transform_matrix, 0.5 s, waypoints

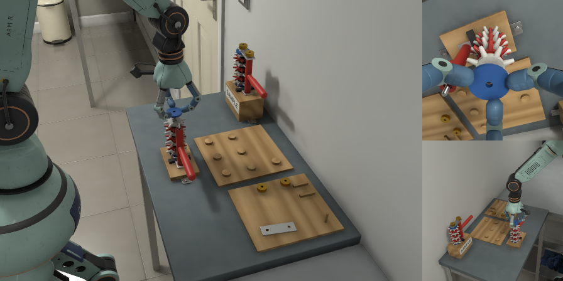R 349 72 151, 1 -1 -100, 76 65 0, 33, tips 0 -28 133, 19 13 132, -18 13 132. Base. Camera 172 -846 771, 23 76 -61, 96 -29 0
matrix: -0.653 0.757 0.007 0.349 0.757 0.653 -0.010 0.072 -0.013 -0.001 -1.000 0.151; gripper: 0.033; thumb: 0.000 -0.028 0.133; index: 0.019 0.013 0.132; middle: -0.018 0.013 0.132
base: 0.000 0.000 0.000

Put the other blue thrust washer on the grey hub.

matrix: -0.653 0.757 0.009 0.349 0.757 0.653 -0.010 0.071 -0.013 0.000 -1.000 0.131; gripper: 0.031; thumb: 0.000 -0.028 0.132; index: 0.018 0.013 0.132
